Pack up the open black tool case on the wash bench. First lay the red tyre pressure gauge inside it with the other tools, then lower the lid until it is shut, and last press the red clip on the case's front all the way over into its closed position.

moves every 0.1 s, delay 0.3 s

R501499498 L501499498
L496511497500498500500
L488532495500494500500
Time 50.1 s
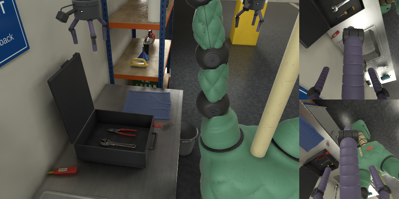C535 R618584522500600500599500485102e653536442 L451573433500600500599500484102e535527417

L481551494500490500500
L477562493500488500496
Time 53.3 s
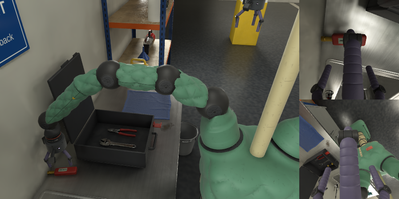C535 R618585522500600500599500485102e653535442 L398710425500600500581500559092e467594421

L500497498
hold
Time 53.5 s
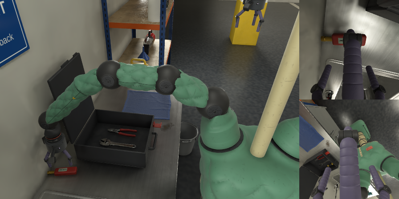C535 R618585522500600500599500485102e653535442 L398710425500600500581500559092e467594421

hold
L501497498
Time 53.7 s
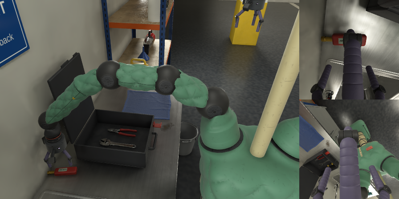C535 R618585522500600500599500485102e653536442 L398710425500600500581500559092e467595421

hold
hold
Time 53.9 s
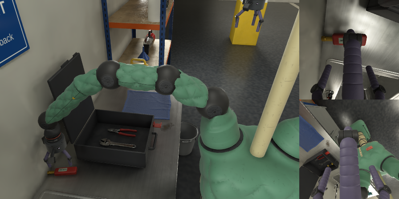C535 R618585522500600500599500485102e653535442 L398709425500600500581500559092e467594421

hold
L502512499
L502526499
L502538500
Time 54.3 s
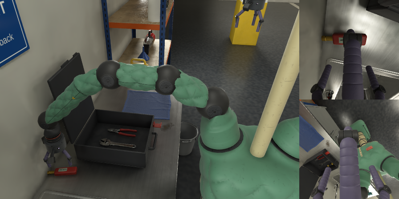C535 R618585522500600500599500485102e653535442 L398709425500600500581500559092e467594421

L501540500
L501535500
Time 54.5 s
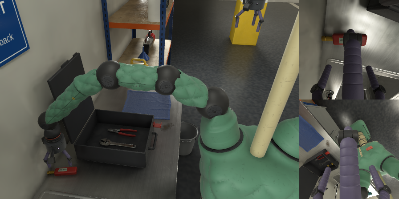C535 R618585522500600500599500485102e653535442 L398711425500600500581500559092e467595421

L501529499
L501523499
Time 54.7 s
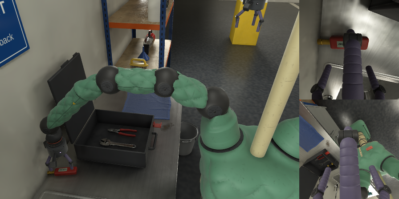C535 R618585522500600500599500485102e653535442 L398718425500600500581500559092e466599421

L501519499
L501512499
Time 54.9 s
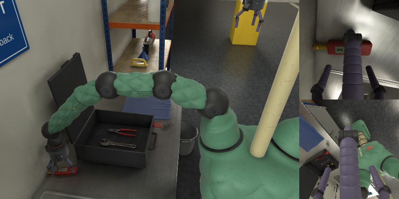C535 R617585522500600500599500485102e653536442 L398724425501600500581499559092e465605421

L501506499
hold
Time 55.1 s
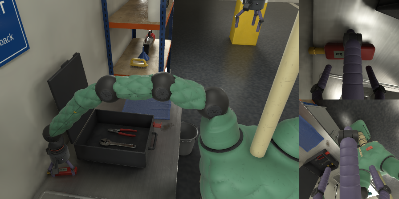C535 R618585522500600500599500485102e653535442 L398729425500600500581500559092e464610421

L501498499500500500460
L502498498500500500460
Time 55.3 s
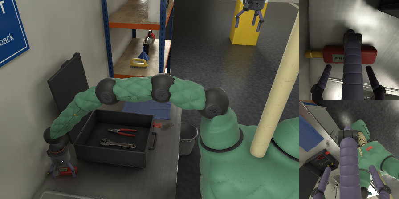C535 R618585522500600500599500485102e653535442 L398730425500600500581500559092e464611421

L501498498500500500460
hold
L501498499
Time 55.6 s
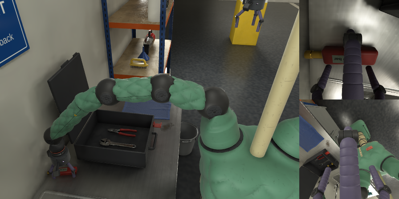C535 R618585522500600500599500485102e653535442 L398731425500600500581500559092e464612421

L501498499500500500460
L501498499500500500460
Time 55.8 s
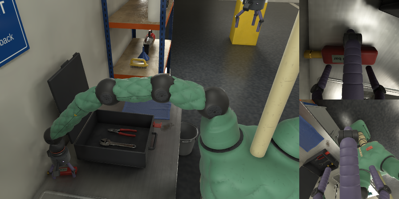C535 R618585522500600500599500485102e653535442 L398731425500600500581500559091e464612421

L501498499500500500460
L501496499500500500490
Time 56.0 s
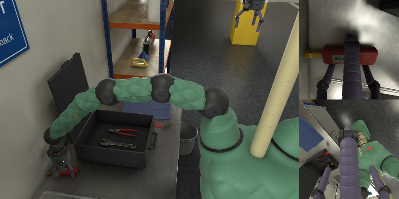C535 R618585522500600500599500485102e653535442 L398731425500600500581500559053e464612421

L501484499500500500490
L501469499500500501490
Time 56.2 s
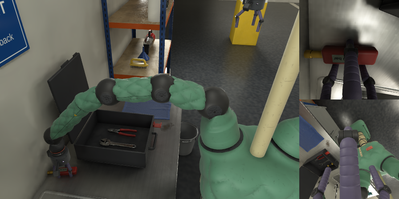C535 R618585522500600500599500485102e653535442 L398731425500600500581500559051e464612421

L501457499
L502454499
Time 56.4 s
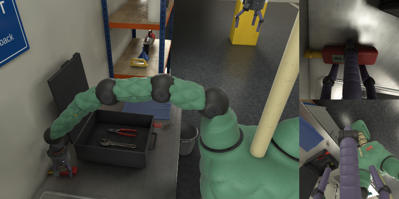C535 R618585522500600500599500485102e653536442 L398730425501600500581500559051e464611421

L502466499
L501480499
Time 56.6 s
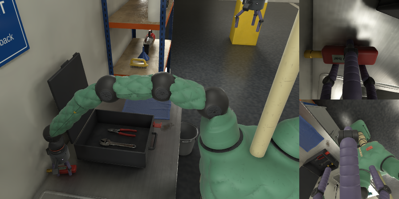C535 R617585522500600500599500485102e653535442 L398724425499600500581501559051e465605421

hold
hold
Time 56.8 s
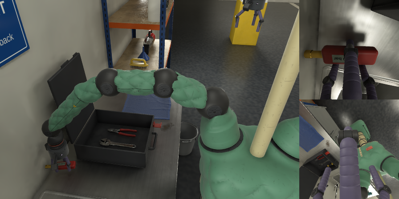C535 R618585522500600500599500485102e653535442 L398718425499600500581501559051e466602421

hold
hold
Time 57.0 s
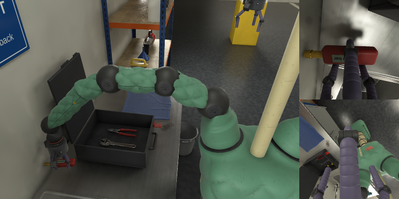C535 R618585522500600500599500485102e653535442 L398716425500600500581500559051e466599421

hold
hold
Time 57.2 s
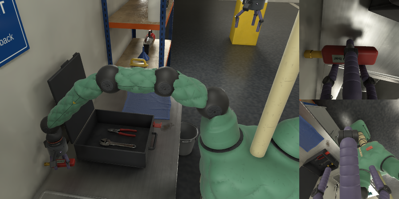C535 R617585522500600500599500485102e653536442 L398716425500600500581500559051e466599421

hold
hold
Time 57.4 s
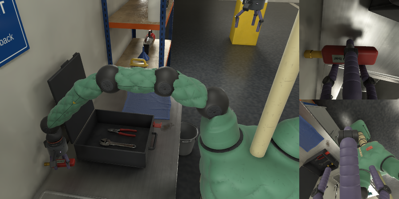C535 R618585522500600500599500485102e653535442 L398715425500600500581500559051e466599421

L515484507501493500500
L529471515502485501500
L540461524502479501500
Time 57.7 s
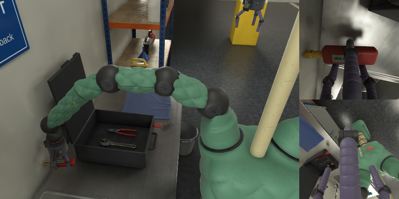C535 R618585522500600500599500485102e653535442 L398715425500600500581500559051e466599421

L544461527502476501500
L542467531502476501500
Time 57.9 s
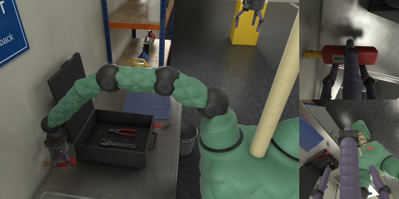C535 R617585522500600500599500485102e653536442 L400714426500600500579500561051e466598421

L537473533502476501500
L533480537502476501500
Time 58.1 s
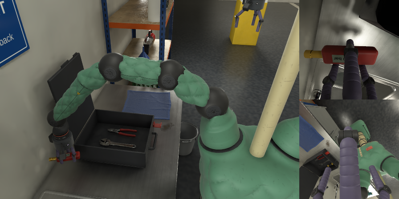C535 R618585522500600500599500485102e653535442 L406707430498600501571500571051e470588423

L530485541502476501500
L528490545502475501500
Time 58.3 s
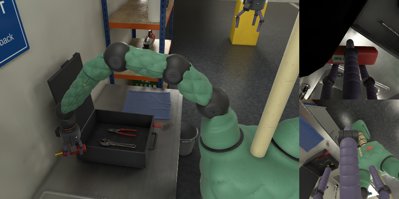C535 R618585522500600500599500485102e653535442 L413702435497600502560500580051e474580425

L525495549503475501500
L522501553503475501500
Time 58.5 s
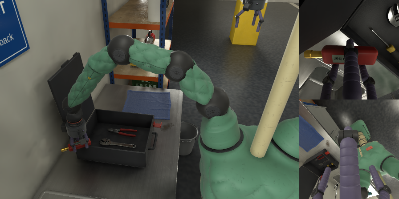C535 R618585522500600500599500485102e653535442 L418699442496600502549500587051e478574427

L518505557503476502500
R501498498 L517510560502476501500
